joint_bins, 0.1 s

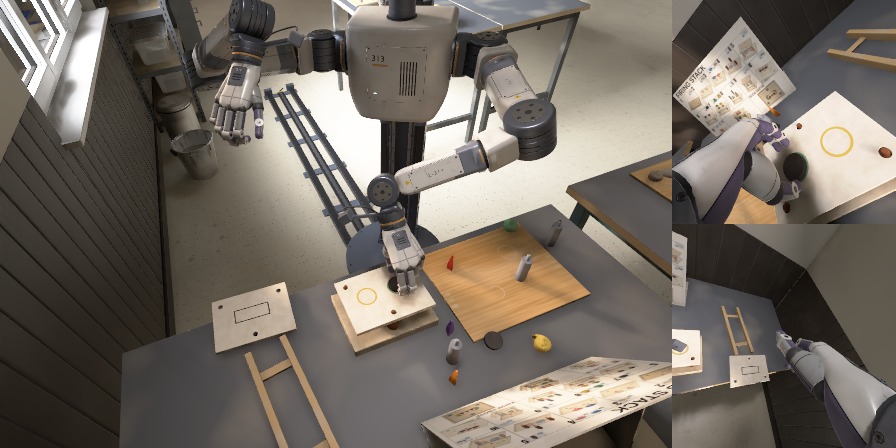R joints 97 49 -61 108 71 -104 57, 540 -230 442, 0 0 -100, 99 -11 0, 0, tips 65 95 80, 23 81 105, 5 84 111, -13 79 106, -32 69 91. L joints 89 20 -109 91 54 -85 114, 604 94 114, -1 2 -100, -81 -59 0, 53, tips 15 -13 124, 24 -81 125, 6 -81 125, -10 -40 66, -22 -39 59. Torso joints 707. Base. Camera 1163 163 878, -66 -25 -71, -27 96 -8

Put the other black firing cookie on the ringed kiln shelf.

127 128 128 129 128 128 128 0 128 128 128 128 128 128 128 128 128 128 128 128 128 128 128 130 140 126 131 127 140 118 144 128 128 128 128 128 128 128 128 128 128 128 128 128 128 128 129 128 128 128
